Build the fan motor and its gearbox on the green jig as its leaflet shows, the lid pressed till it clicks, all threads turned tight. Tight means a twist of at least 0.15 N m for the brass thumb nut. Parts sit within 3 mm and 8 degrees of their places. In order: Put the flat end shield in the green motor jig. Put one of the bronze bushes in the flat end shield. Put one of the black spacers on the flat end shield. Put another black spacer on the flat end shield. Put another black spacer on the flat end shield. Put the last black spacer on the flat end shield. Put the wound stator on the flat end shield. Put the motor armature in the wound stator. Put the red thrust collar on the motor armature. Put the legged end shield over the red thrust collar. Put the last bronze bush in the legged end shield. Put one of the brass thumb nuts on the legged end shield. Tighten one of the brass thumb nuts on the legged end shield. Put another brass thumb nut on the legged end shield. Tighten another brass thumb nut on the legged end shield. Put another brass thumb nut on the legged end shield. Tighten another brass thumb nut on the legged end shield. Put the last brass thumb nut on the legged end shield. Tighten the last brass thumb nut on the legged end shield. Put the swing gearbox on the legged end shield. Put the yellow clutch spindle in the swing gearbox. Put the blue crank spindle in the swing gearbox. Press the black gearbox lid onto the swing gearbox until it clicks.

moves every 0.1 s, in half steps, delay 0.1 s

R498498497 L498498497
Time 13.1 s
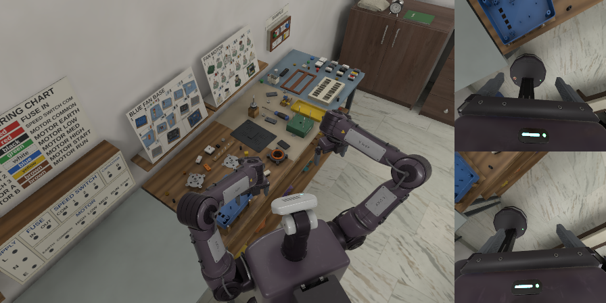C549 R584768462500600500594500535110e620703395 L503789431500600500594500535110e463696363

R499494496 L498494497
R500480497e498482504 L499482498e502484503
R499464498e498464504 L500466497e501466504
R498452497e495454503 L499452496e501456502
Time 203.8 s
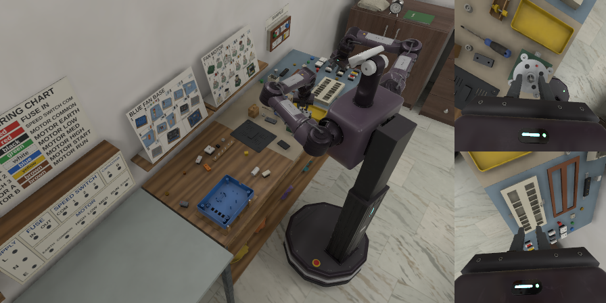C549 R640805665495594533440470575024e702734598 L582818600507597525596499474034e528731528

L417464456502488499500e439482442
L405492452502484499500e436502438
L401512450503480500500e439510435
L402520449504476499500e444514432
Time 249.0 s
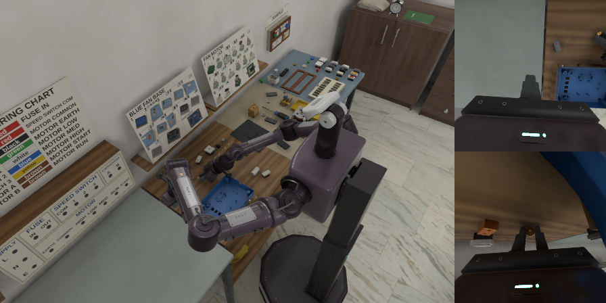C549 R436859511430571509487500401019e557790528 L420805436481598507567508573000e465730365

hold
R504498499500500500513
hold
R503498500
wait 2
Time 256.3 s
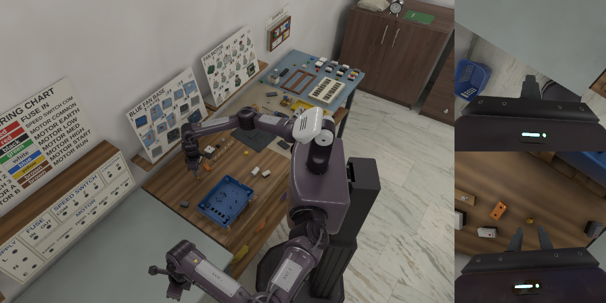C549 R434846512500600500486500401032e505762523 L432805345480598496521508597000e506730306

hold
hold
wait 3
R504500499
hold
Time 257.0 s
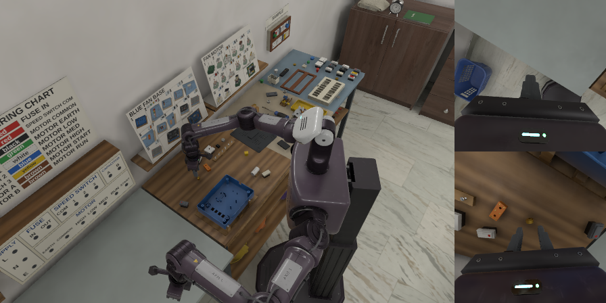C549 R434847511500600500486500401032e505762523 L432805345480598496521508597000e506730306

hold
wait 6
R501510502
R501520502500502500500
R501526502
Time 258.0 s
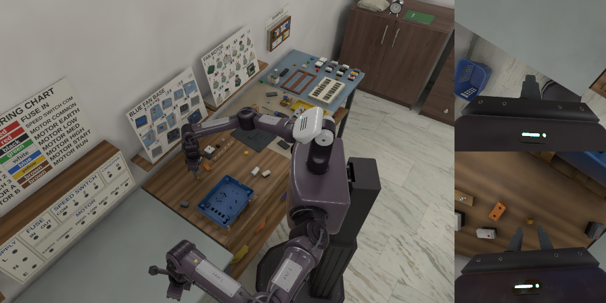C549 R434848511500600500486500401032e504763522 L432805345480598496521508597000e506730306

R501524502
R504524502
R503522500
R503520500
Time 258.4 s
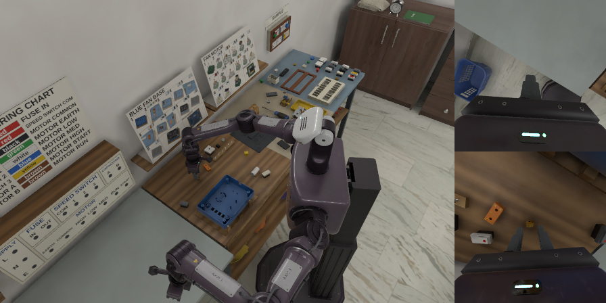C549 R433853512500600500485500401032e504765521 L432805345480598496521508597000e506730306

R503520500
R503518500
R504514499
hold
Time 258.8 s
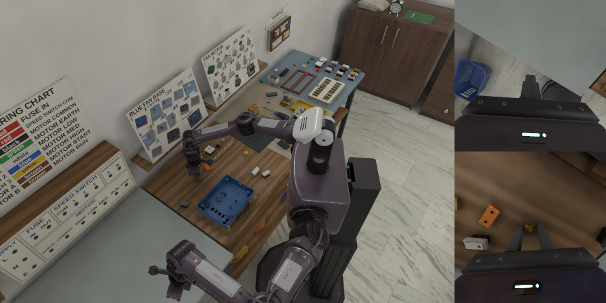C549 R433859512500600500485500401032e503767519 L432805345480598496521508597000e506730306

hold
hold
hold
R503498500500500500469
hold
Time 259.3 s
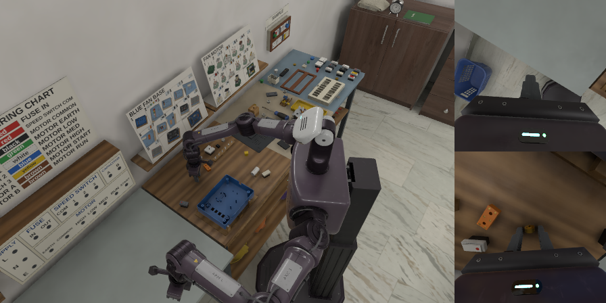C549 R433859512500600500485500401032e503767519 L432805345480598496521508597000e506730306

hold
hold
hold
hold
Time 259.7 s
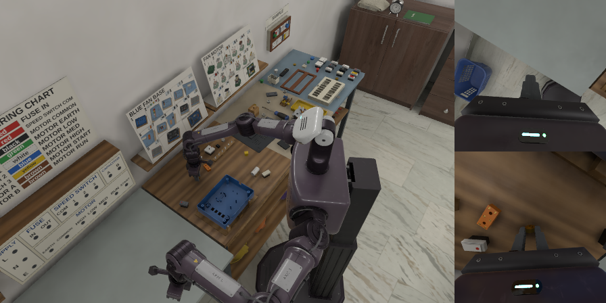C549 R433859512500600500485500401019e503767519 L432805345480598496521508597000e506730306

R504496502
R504484502
R503468500500500503500
R503460500501496509500
R501460502502490516500
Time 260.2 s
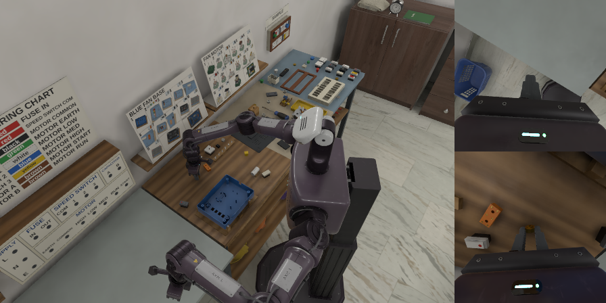C549 R433855512498600500486500401019e506765523 L432805345480598496521508597000e506730306

R501472502500486524500
R503484500500484532500
R503492500500482534500
R504496499499480533500
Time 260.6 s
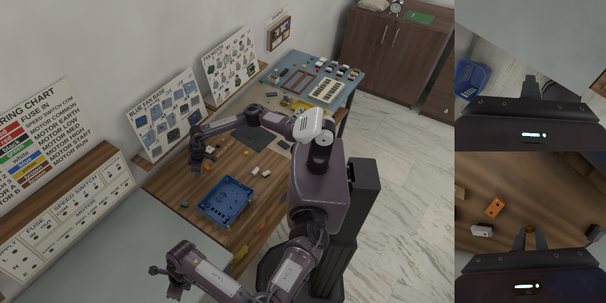C549 R433850512479598501497500400019e519765536 L432805345480598496521508597000e506730306

R506500498497482534500
R506500498497482534500
R504500499494482533500
R504500499494482533500
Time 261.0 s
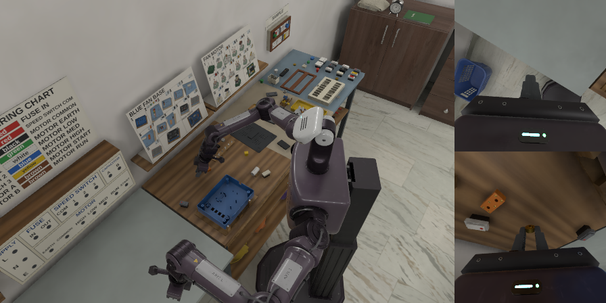C549 R434850512455589495511500401019e533766544 L432805345480598496521508597000e506730306

R506500498493482535500
R505502497492482533500
R502502496490482531500
R502502496492482530500
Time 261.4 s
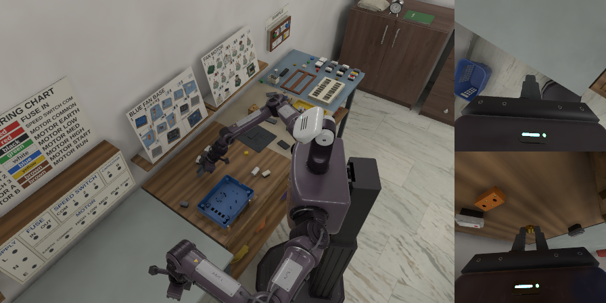C549 R434850511436575483525499403019e544766548 L432805345480598496521508597000e506730306

R503502498492484527500
R502504499492488523500
R500510497493490517500
R502516496494492512500
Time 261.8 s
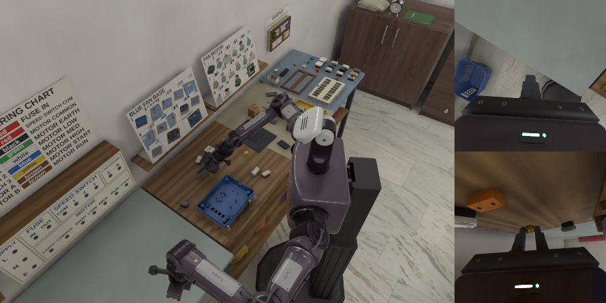C549 R434851510426561472535500406019e547768548 L432805345480598496521508597000e506730306

R503518498497496507500
R503516500
R502508499
hold
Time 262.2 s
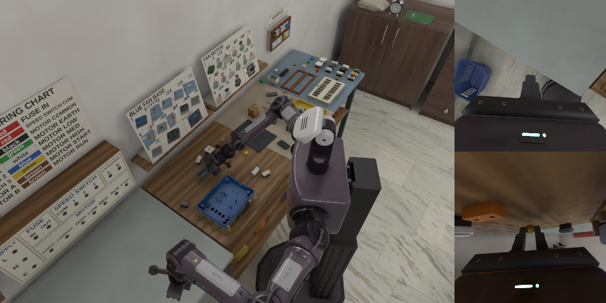C549 R434855510424557469538500407019e547770548 L432805345480598496521508597000e506730306

hold
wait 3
R500498500
hold
hold
